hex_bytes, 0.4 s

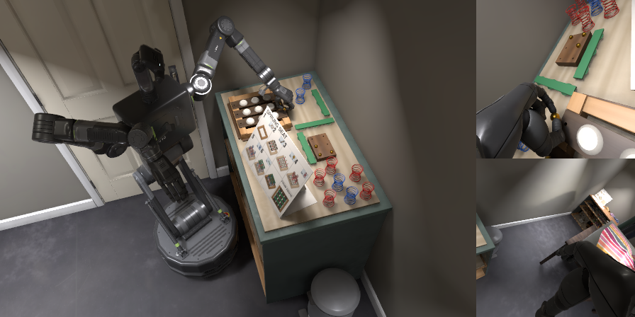R -308 1144 783, 0 100 0, 66 0 -75, 96, tips 15 -12 123, 21 106 124, 4 106 125, -13 107 122, -28 104 102. L 127 1513 1487, 2 100 -1, -92 3 40, 3, tips 18 -35 106, 18 -61 108, 7 -45 62, -10 -42 56, -22 -42 51. Base. Camera 1607, -6 79 61, 100 8 0

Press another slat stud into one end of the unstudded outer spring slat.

7FF8048028008008000008008008008008008008008008008008008008008008007F582F7FE800800800FFF800800800800800800800800800800800800800800800800800800
